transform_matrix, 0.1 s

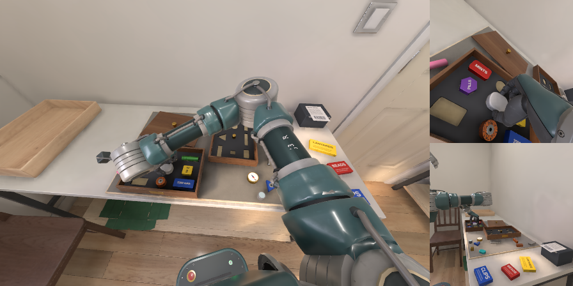R 455 90 42, 0 -1 -100, 94 -35 1, 23, tips 15 21 124, 16 72 126, 6 45 63, -10 42 56, -22 42 51. Base. Head -14 49. Camera 129 -21 510, 63 -16 -76, -25 -97 0
matrix: 0.353 0.936 0.004 0.455 0.936 -0.353 -0.006 0.090 -0.004 0.006 -1.000 0.042; gripper: 0.023; thumb: 0.015 0.021 0.124; index: 0.016 0.072 0.126; middle: 0.006 0.045 0.063; ring: -0.010 0.042 0.056; little: -0.022 0.042 0.051
base: 0.000 0.000 0.000
head: -0.251 0.853

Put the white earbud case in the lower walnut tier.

matrix: 0.353 0.936 0.004 0.455 0.936 -0.353 -0.006 0.089 -0.005 0.006 -1.000 0.040; gripper: 0.021; thumb: 0.015 0.020 0.124; index: 0.016 0.073 0.126; ring: -0.010 0.041 0.056; little: -0.021 0.042 0.051
head: -0.249 0.853
